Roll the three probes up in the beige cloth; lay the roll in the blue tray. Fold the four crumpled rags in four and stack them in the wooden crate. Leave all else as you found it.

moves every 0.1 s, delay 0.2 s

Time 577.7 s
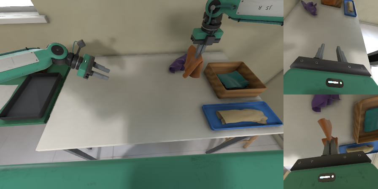C553 R579593377505600500600495504003e631523303 L461608358581558504504500400040e355561287 E497553

R544498501501500493500
R544498501501500493500e513512491
R544498500500500493500e512512492
R544498501500500493500
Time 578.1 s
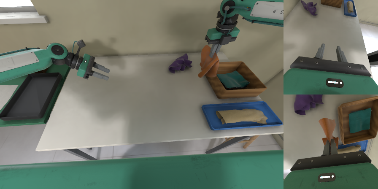C553 R596592378513599501599487505003e637526298 L461608358581558504504501400040e355560287 E497553

R543497501501500492500
R542499501501500492500
R541501501501500491500e507510495
R540503501500500490500e506512497
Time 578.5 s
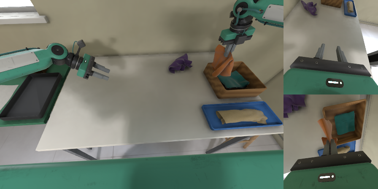C553 R617592379525597501597475504003e641529294 L461608358581558504504501400040e355560287 E497553

R538504501500500490500e504508498
R537504501501500489500
R536504501501500489500
R536505501501500489500e504512499
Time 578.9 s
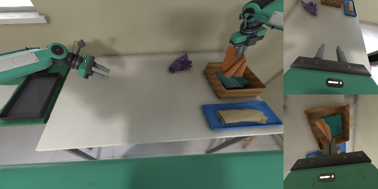C553 R631594379537593501593463504003e644533292 L461608358581558504504501400040e354560287 E497553

R535506501501500490500
R532508500501500490500
R525509500
R519512500
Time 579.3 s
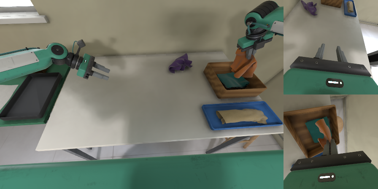C553 R645597380550586502586450504003e646536290 L461607358581558504504500400040e354560287 E497553

R514514500e502512502
R511515500e502514502
R510516499e501512503
R510514499
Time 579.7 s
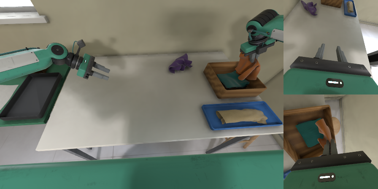C553 R652603380552586502585448504003e647541290 L461608359581558504504501400040e354560287 E497553

R506508499
hold
R499498499500500499500
hold
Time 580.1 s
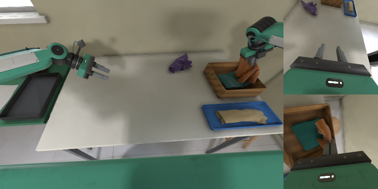C553 R655608380552586502585448504003e648543289 L461608358581558504504501400040e354560287 E497553

hold
hold
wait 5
R508484500
R518470500
